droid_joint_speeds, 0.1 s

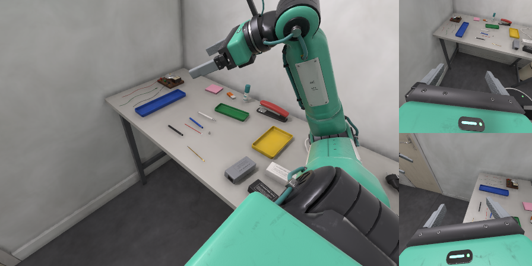R joints 19 64 35 135 -94 92 10, 442 -407 386, 81 27 -52, 39 -91 13, 100. L joints 64 34 -42 95 -86 71 -33, 666 83 278, 22 -81 -54, -98 -19 -10, 103. Torso joints 554. Camera 114 -61 573, 53 -53 -66, -71 -71 0

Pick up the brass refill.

[-0.33, -0.22, 0.04, 0.08, -0.23, 0.07, -0.85, 0.14, 0.00, -0.08, -0.05, 0.06, -0.12, -0.09, -0.17, 0.11, 0.000]
